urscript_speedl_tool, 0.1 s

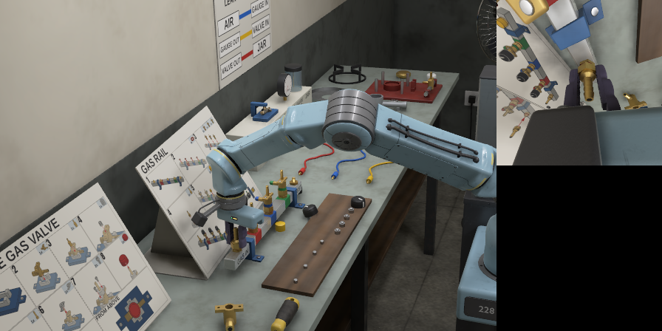R -78 854 1570, -1 100 0, 81 1 -59, 22. Base. Camera 925, -2 39 92, 100 5 0

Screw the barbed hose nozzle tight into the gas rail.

speedl(in_tool([0.000, 0.000, 0.000, 0.00, 0.00, 0.00]), a=5)
rq_move(134)
set_base([0.000, 0.000, 0.00])
